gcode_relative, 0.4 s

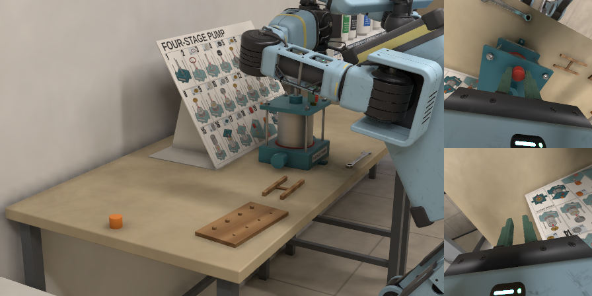R 560 -467 260, -1 0 -100, 20 98 0, 20. L 375 -81 196, 0 1 -100, -14 99 1, 25. Base. Camera -347 1681 638, 48 -82 -30, -86 -50 0

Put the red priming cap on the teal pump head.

T2 G91 G1 X-0.5 Y0.1 Z-0.3 A-0.3 B0.0 C-48.2 S0.0
